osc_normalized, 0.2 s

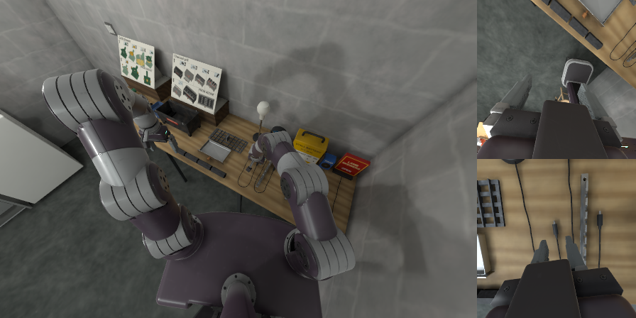R 559 -49 77, 33 -10 -94, -27 -96 1, 36. L 392 379 372, 0 0 -100, 0 -100 0, 94. Base. Camera 13 10 934, 54 6 -84, 11 -99 0

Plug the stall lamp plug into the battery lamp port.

[0.062, -0.009, -0.105, -0.011, -0.025, -0.022, 0.23, 0.000, 0.000, 0.000, 0.000, 0.000, 0.000, -1.00, 0.000, 0.000, 0.000]
